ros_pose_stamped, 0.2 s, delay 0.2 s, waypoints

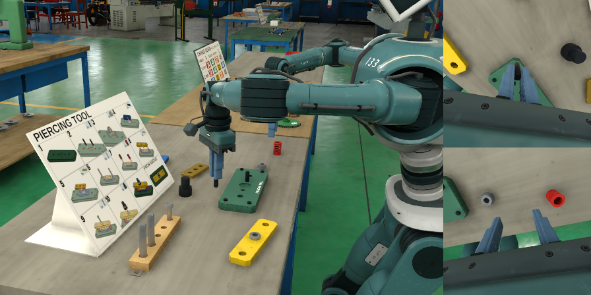R 380 -261 112, 0 0 -100, 0 -100 0, 50. L 472 125 105, 0 1 -100, 67 -74 -1, 11. Base. Camera 205 1195 574, 22 -92 -34, -97 -24 3
right_pose: {position: {x: 0.3796, y: -0.2609, z: 0.1116}, orientation: {x: 1.000, y: -0.001, z: -0.002, w: 0.000}}
right_gripper: {position: 0.0504}
left_pose: {position: {x: 0.4715, y: 0.1250, z: 0.1055}, orientation: {x: -0.934, y: -0.358, z: -0.001, w: 0.004}}
left_gripper: {position: 0.0105}
base: {forward: 0.0000, left: 0.0000, turn_left: 0.000}

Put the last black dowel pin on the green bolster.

right_pose: {position: {x: 0.3803, y: -0.2607, z: 0.1124}, orientation: {x: 1.000, y: 0.000, z: 0.000, w: 0.000}}
left_pose: {position: {x: 0.4273, y: 0.0436, z: 0.0937}, orientation: {x: -0.961, y: -0.278, z: 0.001, w: 0.004}}
left_gripper: {position: 0.0002}
base: {forward: -0.0002, left: -0.0001, turn_left: 0.000}
